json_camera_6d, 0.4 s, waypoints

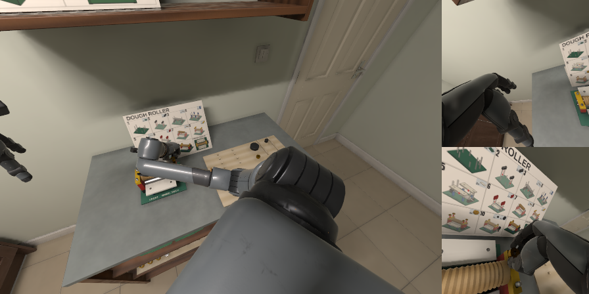R -242 58 740, -1 68 73, 25 -71 66, 17, tips 16 31 123, 25 65 124, 6 63 123, -14 43 57. L -476 38 348, 0 68 73, 80 44 -41, 96, tips 17 13 122, 29 -106 123, 6 -107 125, -18 -107 121. Base. Head -53 47. Camera 711, 0 -68 -73
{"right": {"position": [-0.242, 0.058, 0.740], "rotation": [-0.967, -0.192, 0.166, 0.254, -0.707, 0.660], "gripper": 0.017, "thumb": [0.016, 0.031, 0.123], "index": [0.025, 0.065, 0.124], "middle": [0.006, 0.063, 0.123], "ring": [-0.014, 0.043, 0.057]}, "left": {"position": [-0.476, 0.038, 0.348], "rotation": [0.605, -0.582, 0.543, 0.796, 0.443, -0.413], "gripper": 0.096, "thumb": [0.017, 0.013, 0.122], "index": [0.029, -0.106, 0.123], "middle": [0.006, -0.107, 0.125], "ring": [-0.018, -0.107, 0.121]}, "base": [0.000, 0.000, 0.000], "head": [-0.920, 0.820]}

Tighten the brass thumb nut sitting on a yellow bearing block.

{"right": {"position": [-0.242, 0.058, 0.740], "rotation": [-0.866, 0.363, -0.345, -0.501, -0.633, 0.590], "gripper": 0.023, "thumb": [0.015, 0.028, 0.123], "index": [0.025, 0.068, 0.124], "middle": [0.006, 0.067, 0.124], "ring": [-0.013, 0.042, 0.057]}, "left": {"position": [-0.476, 0.038, 0.348], "rotation": [0.605, -0.582, 0.543, 0.796, 0.443, -0.412], "gripper": 0.096, "thumb": [0.017, 0.013, 0.122], "index": [0.029, -0.106, 0.123], "middle": [0.006, -0.107, 0.125], "ring": [-0.018, -0.107, 0.121]}, "base": [0.000, 0.000, 0.000], "head": [-0.920, 0.820]}
